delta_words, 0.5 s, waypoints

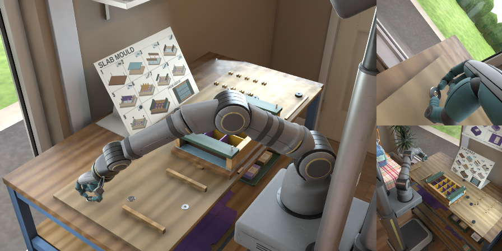R -287 849 878, 0 100 0, -89 0 46, 8, tips 15 24 90, 15 53 91, 5 37 55. Base. Camera 879, 0 56 83, 100 1 0

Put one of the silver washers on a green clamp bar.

R right 84 up 35 away 82 tipnear 1 cw 22 tipleft 1 close 8t501503499i501496498m500500499
